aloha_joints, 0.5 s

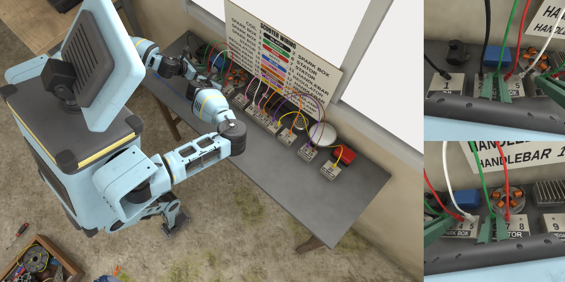R joints 97 18 -104 93 20 -63 90, 602 -16 48, 76 14 -63, 19 -98 1, 10. L joints 95 31 -102 100 19 -59 85, 603 97 48, 76 -13 -64, -19 -98 -1, 10. Torso joints 449. Base. Camera 80 -636 1189, 23 35 -91, 70 -71 -10
[1.664, 0.538, -1.774, 1.751, 0.333, -1.035, 1.489, 0.09, 1.695, 0.311, -1.822, 1.626, 0.353, -1.094, 1.578, 0.09, 0.449, 0.000, 0.000, 0.000]

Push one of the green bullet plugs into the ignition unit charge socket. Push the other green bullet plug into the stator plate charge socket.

[1.677, 0.536, -1.790, 1.762, 0.323, -1.044, 1.510, 0.22, 1.712, 0.310, -1.834, 1.635, 0.370, -1.099, 1.584, 0.22, 0.449, 0.000, 0.000, 0.000]
